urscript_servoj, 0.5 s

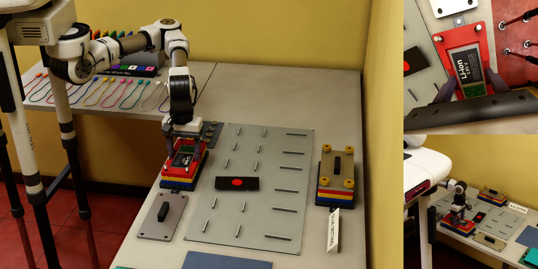R joints -55 89 95 135 94 86 16, 571 -74 54, 0 -1 -100, -99 11 0, 70. Torso joints 632. Base. Camera 827 -1415 929, -13 85 -51, 99 12 -4
servoj([-0.9601, 1.5616, 1.6665, 2.3559, 1.6433, 1.5040, 0.2830])
rq_move(93)
set_torso([0.632])
set_base([0.000, 0.000, 0.0000])

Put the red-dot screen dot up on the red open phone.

servoj([-0.9332, 1.5822, 1.6142, 2.3164, 1.5909, 1.5257, 0.1033])
